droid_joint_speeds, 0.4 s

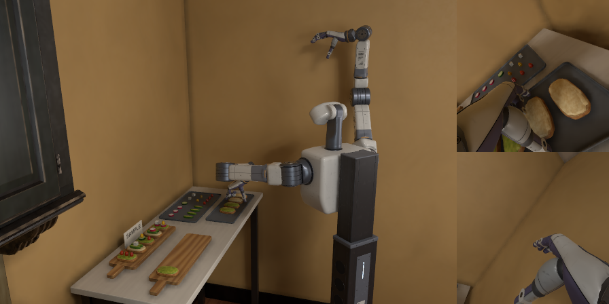R joints 147 19 -29 47 67 -102 11, 376 -178 867, 58 37 -73, 63 36 69, 96, tips 15 -12 123, 21 106 124, 4 106 125, -13 107 122, -28 104 102. L joints 83 34 -100 91 47 -85 106, 630 206 23, 0 0 -100, -74 -67 0, 72, tips 15 12 123, 15 -106 124, 6 -43 74, -10 -40 67, -21 -39 60. Torso joints 695. Base. Camera -1286 1208 871, 86 -44 -25, -45 -89 -2

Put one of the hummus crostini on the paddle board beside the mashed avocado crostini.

[0.00, 0.00, 0.00, 0.00, 0.00, 0.00, 0.00, 0.00, 0.000, 0.000, 0.000, 0.000, 0.000, 0.000, 0.000, 0.000, 0.000, 0.000, 0.000, 0.000, 0.000, 0.000, 0.000, -0.01, -0.01, -0.03, -0.02, -0.01, 0.03, 0.01, 0.54, 0.000, -0.040, 0.003, 0.000, 0.033, 0.004, 0.002, 0.000, 0.000, 0.000, 0.000, -0.003, -0.001, 0.003, 0.000, 0.000, 0.000, 0.000, 0.000]
